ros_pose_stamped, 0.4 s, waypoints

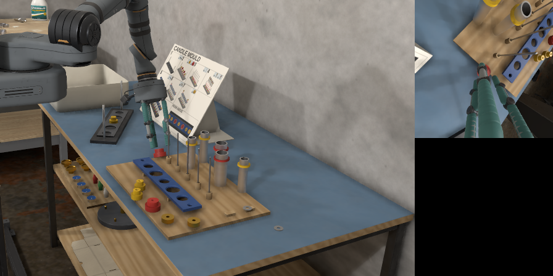R 459 5 50, 1 -41 -91, -3 -91 41, 43. Base. Camera -215 -1425 693, 48 80 -37, 87 -50 5
pose: {position: {x: 0.4592, y: 0.0050, z: 0.0496}, orientation: {x: 0.978, y: -0.016, z: 0.009, w: 0.208}}
gripper: {position: 0.0432}
base: {forward: 0.0000, left: 0.0000, turn_left: 0.000}

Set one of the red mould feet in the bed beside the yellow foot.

pose: {position: {x: 0.4590, y: -0.0005, z: 0.0362}, orientation: {x: 0.977, y: -0.016, z: 0.009, w: 0.211}}
